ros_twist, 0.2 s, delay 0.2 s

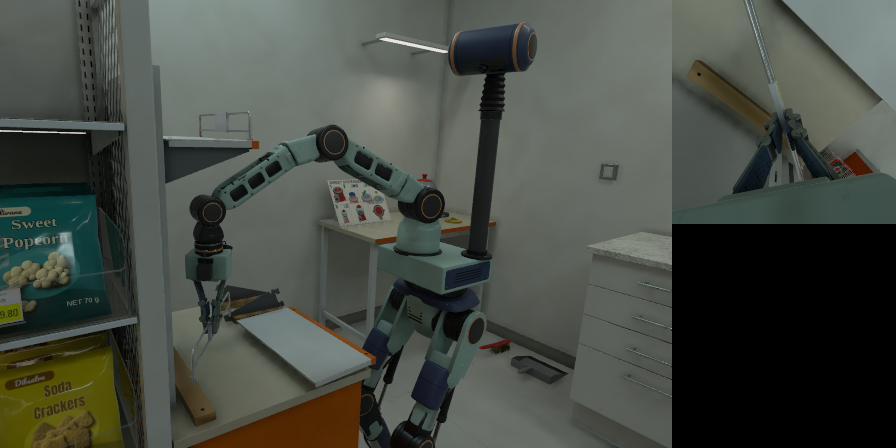R 660 -58 130, 0 0 -100, -83 55 0, 7. Base. Camera 972 885 585, -57 -80 -20, -82 57 3

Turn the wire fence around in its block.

twist: {linear: {x: 0.083, y: 0.007, z: -0.023}, angular: {x: -0.04, y: -0.07, z: 0.71}}
gripper: {position: 0.000}
cmd_vel: {linear: {x: 0.000, y: 0.000}, angular: {z: 0.00}}
